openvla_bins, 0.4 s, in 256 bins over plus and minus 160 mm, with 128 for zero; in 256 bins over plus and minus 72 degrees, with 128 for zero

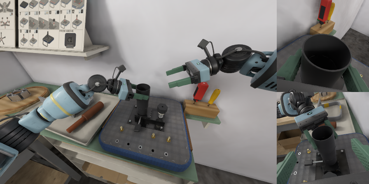R 135 -58 389, -90 25 36, 16 -57 81, 100. L 25 4 453, 90 20 38, 21 56 -80, 66. Base. Head 0 35. Camera 485, 0 -82 -57

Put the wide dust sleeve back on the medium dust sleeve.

149 132 120 137 122 109 220 128 128 128 128 128 128 201 128 128 128 128 128
